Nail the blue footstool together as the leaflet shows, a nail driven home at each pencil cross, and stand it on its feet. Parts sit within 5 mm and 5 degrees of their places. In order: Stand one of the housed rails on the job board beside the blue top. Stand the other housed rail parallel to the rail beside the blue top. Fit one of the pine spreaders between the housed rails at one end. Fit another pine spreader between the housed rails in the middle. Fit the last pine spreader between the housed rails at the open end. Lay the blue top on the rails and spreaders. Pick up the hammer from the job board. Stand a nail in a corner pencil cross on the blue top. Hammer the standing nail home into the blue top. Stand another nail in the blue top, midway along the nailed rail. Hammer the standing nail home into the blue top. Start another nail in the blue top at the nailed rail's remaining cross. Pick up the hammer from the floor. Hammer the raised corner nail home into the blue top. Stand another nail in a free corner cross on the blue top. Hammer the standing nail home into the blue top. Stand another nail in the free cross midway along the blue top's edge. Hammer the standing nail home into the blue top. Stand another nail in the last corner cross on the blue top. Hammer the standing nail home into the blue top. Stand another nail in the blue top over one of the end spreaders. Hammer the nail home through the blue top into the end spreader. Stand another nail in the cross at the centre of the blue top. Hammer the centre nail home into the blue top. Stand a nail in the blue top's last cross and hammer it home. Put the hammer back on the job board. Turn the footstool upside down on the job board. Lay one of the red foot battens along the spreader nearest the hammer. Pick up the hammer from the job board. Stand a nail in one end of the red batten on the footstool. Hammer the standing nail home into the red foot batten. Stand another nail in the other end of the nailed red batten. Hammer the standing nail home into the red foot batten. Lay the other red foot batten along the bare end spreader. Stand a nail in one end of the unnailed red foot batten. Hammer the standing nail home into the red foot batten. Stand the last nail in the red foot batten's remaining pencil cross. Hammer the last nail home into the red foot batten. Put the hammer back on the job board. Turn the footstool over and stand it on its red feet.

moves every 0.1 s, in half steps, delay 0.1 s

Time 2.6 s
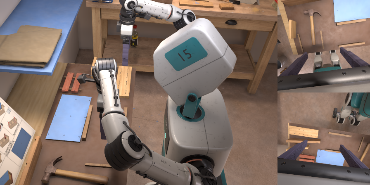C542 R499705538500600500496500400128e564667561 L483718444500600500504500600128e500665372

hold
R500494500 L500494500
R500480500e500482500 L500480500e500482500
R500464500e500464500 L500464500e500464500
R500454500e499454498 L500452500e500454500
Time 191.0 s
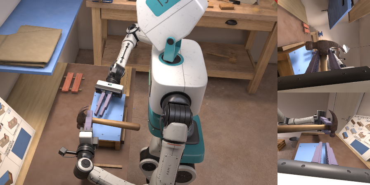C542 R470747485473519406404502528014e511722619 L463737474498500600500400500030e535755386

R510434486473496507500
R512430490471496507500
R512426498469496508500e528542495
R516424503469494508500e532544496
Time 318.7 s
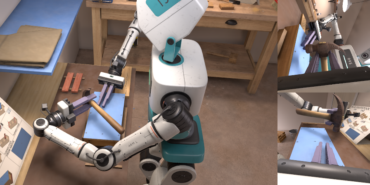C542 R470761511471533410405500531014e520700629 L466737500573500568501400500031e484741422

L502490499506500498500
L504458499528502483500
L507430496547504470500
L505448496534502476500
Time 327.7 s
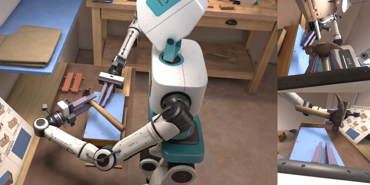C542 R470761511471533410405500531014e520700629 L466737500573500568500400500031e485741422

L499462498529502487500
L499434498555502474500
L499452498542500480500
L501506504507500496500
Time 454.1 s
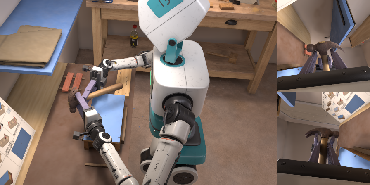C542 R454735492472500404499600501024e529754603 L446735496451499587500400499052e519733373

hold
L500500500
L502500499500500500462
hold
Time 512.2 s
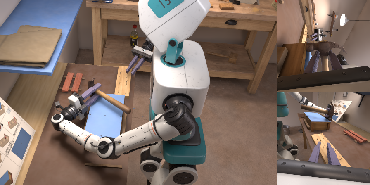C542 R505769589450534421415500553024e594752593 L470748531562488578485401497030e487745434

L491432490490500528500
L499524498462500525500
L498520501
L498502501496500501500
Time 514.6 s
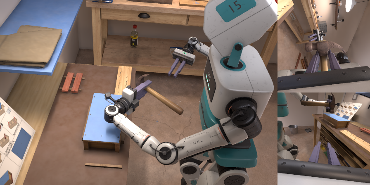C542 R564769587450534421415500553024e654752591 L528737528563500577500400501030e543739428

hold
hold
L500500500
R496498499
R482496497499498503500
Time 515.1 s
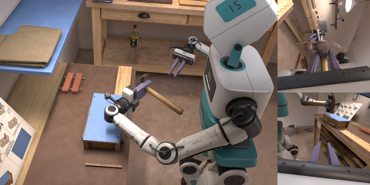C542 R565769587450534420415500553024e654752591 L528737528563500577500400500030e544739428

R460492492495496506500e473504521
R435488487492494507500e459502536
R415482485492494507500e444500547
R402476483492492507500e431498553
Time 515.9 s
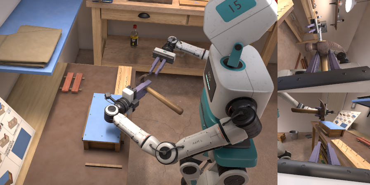C542 R531761581456523413411499545024e627748611 L528737528563500577500400500030e544739428

R404484509507508496500e436450550
R416486520509510495500e446448542
R431490528509512495500e458450534
R445492530509512495500e471456526
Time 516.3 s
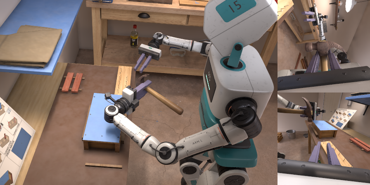C542 R511758584454529416413500548024e614737621 L528737528563500577500400501030e544739428

R460494527507512496500e481466519
R477496520506508498500e491478511
R490498509
hold
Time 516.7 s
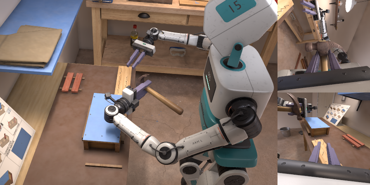C542 R504757589450534421416500554024e611732623 L528737528563500577500400500030e544739428

hold
hold
R500524500500502500500
R500548500
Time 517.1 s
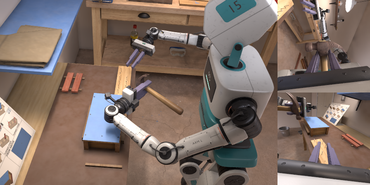C542 R504759589449534421416500555024e611733623 L528737528563500577500400500030e544739428

R500558500
R500552500
R502534499
hold
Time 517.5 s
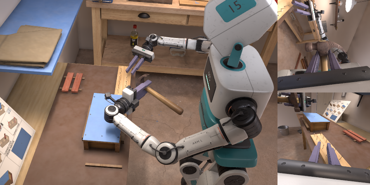C542 R504769589449534421416500555024e610738620 L528737528563500577500400501030e544739428

R500500500
hold
hold
hold
L502480499530500536500
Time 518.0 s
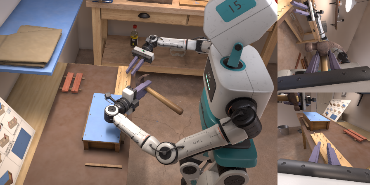C542 R504770589449534421416500555024e610738620 L528737528563500577500400500030e544739428

L500464500562500575500
L500464500572500588500
L502472499571500586500e503506510
L503478501571500586500e503506510
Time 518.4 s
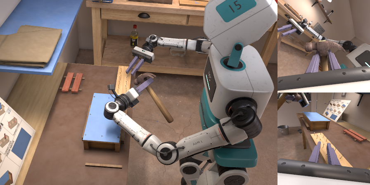C542 R504770589449534421416500555024e610738620 L528731528563500577555429455030e545741430

L500480500566500582500
L500488500541500550500
L500494500516500516511
hold
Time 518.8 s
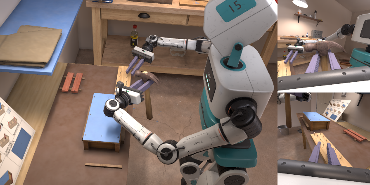C542 R504770589449534421416500555024e610738620 L528728528563500577575473439030e545742432

L500498500500500500500
hold
L500496500500500500460
L500498500500500500460
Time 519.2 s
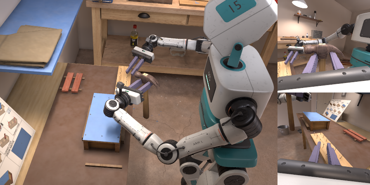C542 R504770589449534421416500555024e610738620 L528728528563500577575473439041e545742432

hold
hold
L502498499
hold
L500500500496500493500
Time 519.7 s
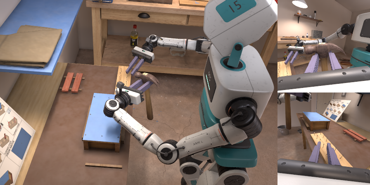C542 R504770589449534421416500555024e610738620 L528729528563500577575473439033e545742432

L500506500469500462500
L500512500442500430500
L500514500431500415500e493488483
L500518500429500414500
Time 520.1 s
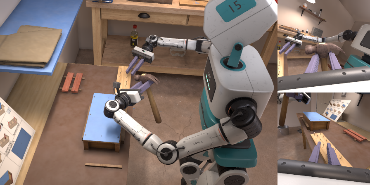C542 R504770589449534421416500555024e610738620 L528731528563500577557432454033e545741430

L500528500429500414500
L502532499434500418500
L502522499459500450500
L500506500486500483500
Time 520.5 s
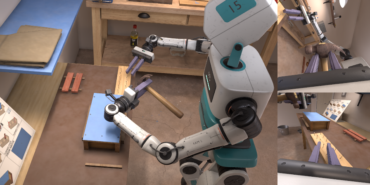C542 R504770589449534421416500555024e610738620 L528737528563500577502400498033e544740428

hold
L502496499500500500500
hold
hold
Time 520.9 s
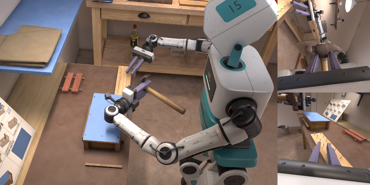C542 R504770589449534421416500555024e610738620 L528737528563500577500400501033e544740428

L500498500
hold
R496506495500500500492
R491520486
R488526481500500500491
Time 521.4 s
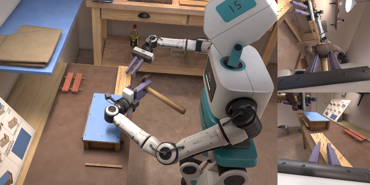C542 R503771588449534421416500555024e609739619 L528737528563500577500400501033e544740428

R486522481
R489512485
R496504493503500501500
hold
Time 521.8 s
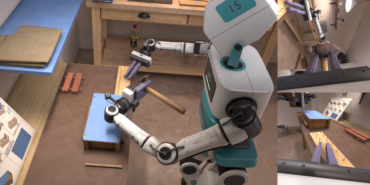C542 R501775585449534421416500555015e607741618 L528737528563500577500400500033e544740428

R502500499500500500500
R500500500500500500485
hold
hold
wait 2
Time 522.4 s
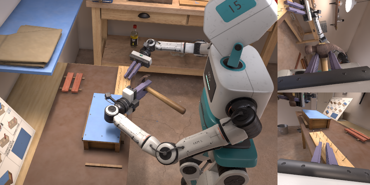C542 R501775585449535421416499555010e607741618 L528737528563500577500400500033e544740428

hold
hold
hold
L500472500
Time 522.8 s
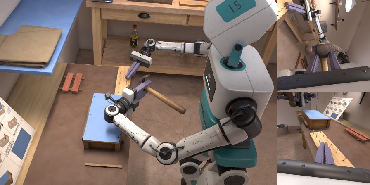C542 R501775585449535421416499554003e607741618 L528737528563500577500400500033e544740428

L499444498e488478487
L498422494501498502500
L493418485500494500500
L481436460500486500500
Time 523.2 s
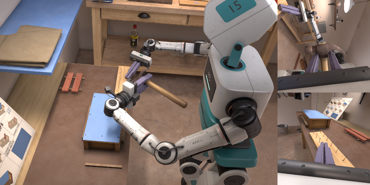C542 R501775585449535421416499554003e607741618 L528723527562501579500400501033e542735424

L467460435502478499500
L456482415502472499500
L453492406502468499500e540506401
L451498404502466499500e546502401
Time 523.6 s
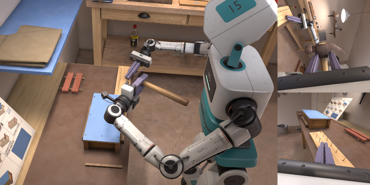C542 R501775585449535421416499554003e607741618 L519718510544501590500400501033e548736405

L452498402500466500500
L452498402500468500500
L450496403500468500500
L450500403502468499500
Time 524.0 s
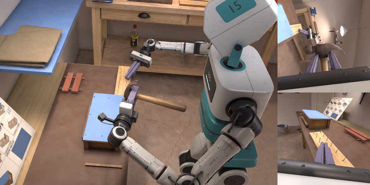C542 R501775585449535421416499554003e607741618 L508718488519501598500400501033e559736387

L453504406500468500500
L463522424500474500500e547494458
L473540448500482500500e536502474
R502498499497500499500 L485554473500490500500e523514493
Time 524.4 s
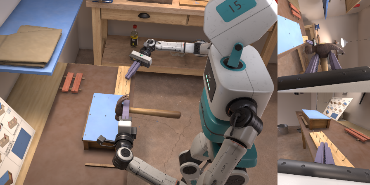C542 R501775585449535421416499555003e607741618 L500723471499500600500400500033e570735378

R504490499 L495552491e512518505
R504472499 L500530500e504512505
R501456496 L501510502e501504502
R497442478500498500500 L501498502500500500500e500498500
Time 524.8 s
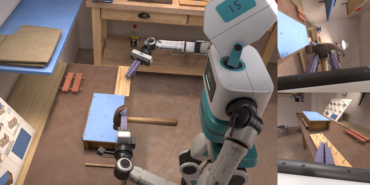C542 R501769584449534421416500555003e608739620 L499730470498500600500400500033e571738378

R494434456 Le500498500
R493432437 L502498499
R492438423
R490460409
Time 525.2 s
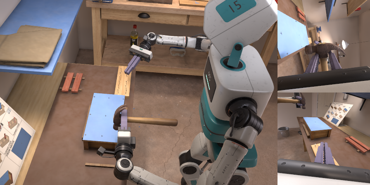C542 R499755571450535421416500554003e609734622 L499730470498500600500400500033e571738378

R489484399 L500498500
R489496392
R488500390
R488502390
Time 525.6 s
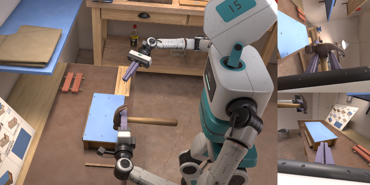C542 R497753548450534421416500554003e604736621 L499730470498500600500400500033e571738378

R490502390
R490500390
R488500390
R488502390
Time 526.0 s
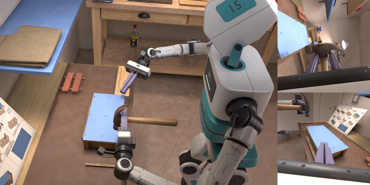C542 R495753524450534421416500554003e593741615 L499730470498500600500400500033e571738378

R488502390
R488502390
R488502390
R488502390
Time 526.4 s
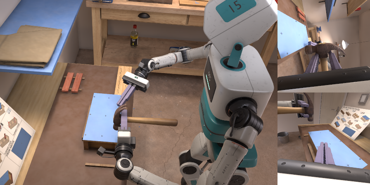C542 R492754500450534420416500554003e581748603 L499730470498500600500400500033e571738378

R488502395
R491502413
R494502435
R497500465
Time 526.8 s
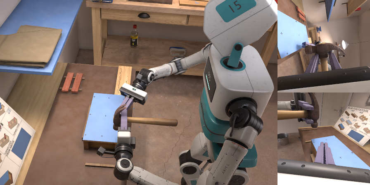C542 R490754481450534421416500554003e572754588 L499730470498500600500400500033e571738378

R499500490
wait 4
L500498500
L498500501
hold
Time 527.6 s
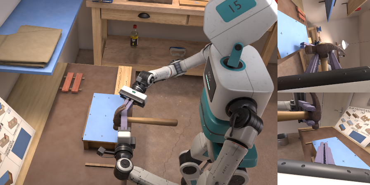C542 R490754480449534421416500554003e572755586 L499731470498500600500400500033e571738379

hold
hold
R505500484500500500505
R507502464
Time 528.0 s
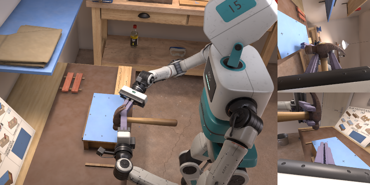C542 R490754478450534421416500554003e571755585 L499731470498500600500400500033e571738379

R510504451500502500500
R513504448
R513506454
R510508465
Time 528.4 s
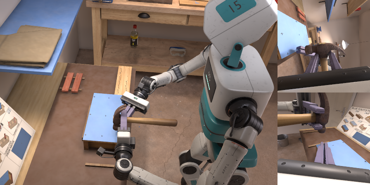C542 R492755468449534421416500554003e571759576 L499731470498500600500400500033e571738379

R505506482
R503504495
R501504502
R501506502
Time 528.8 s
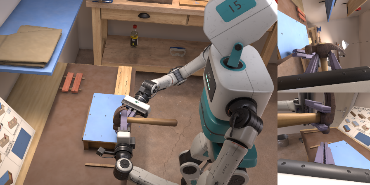C542 R493756465449534421416501554003e571760574 L499731470498500600500400500033e571738379

R501510502502500499500
R501514502
R501518502
R503522501
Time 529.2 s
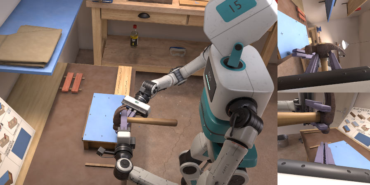C542 R493757466449533421416500554004e572760575 L499731470498500600500400500033e571738379

R503524501
R501524502503500497505
hold
R502510499502500499505
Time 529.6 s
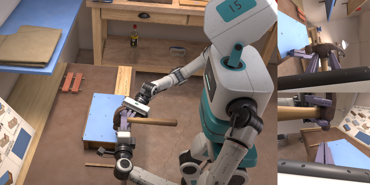C542 R493759466449533421416500554002e572761575 L499731470498500600500400500033e571738379

hold
hold
hold
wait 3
R503506501498500501500
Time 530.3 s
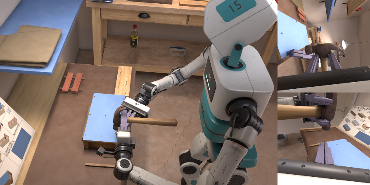C542 R493759466448533421416499555002e573761575 L499731470498500600500400500033e571738379

R503506501494500502500
R503506503492500502500
R503506503493500504500
hold
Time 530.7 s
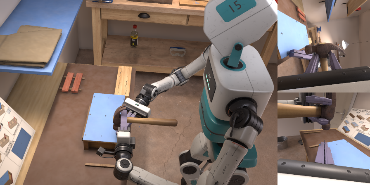C542 R493759466447526419416500555002e575762576 L499731470498500600500400500033e571738379

hold
hold
L511432494530502516500e507542529
L519376486555504529500e507578563
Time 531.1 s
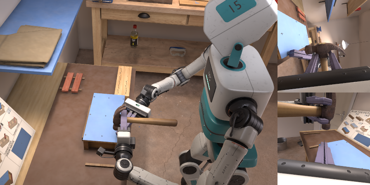C542 R493759466447526419416500555002e576762576 L499725470499492600505400492033e572741381

L517408486543502522500e504558551
L503488497513500502500e503524524
L488626516475500468500e511508501
L479732528448500441500
